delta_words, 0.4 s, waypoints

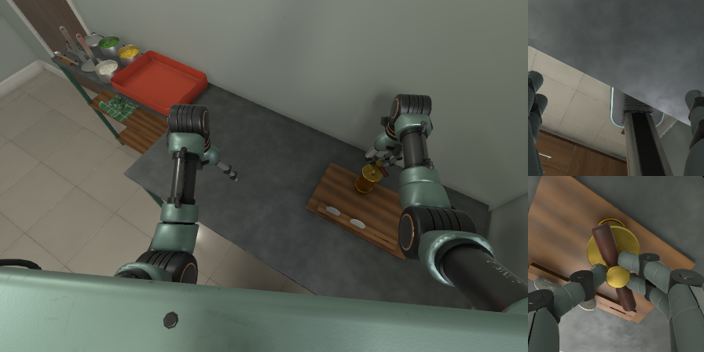R 369 682 446, 7 100 0, 99 -7 9, 11, tips 0 -16 143, 12 9 145, -12 16 146. L -159 644 372, 0 100 0, 100 0 -8, 126, tips 0 75 145, 12 -74 147, -12 -74 147. Base. Camera 862, 0 87 50, 100 0 0

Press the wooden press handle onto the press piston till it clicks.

R down 7 near 1 tipaway 0 close 11t500526486i500481490m500477490 L right 0 tipaway 0 B500500500
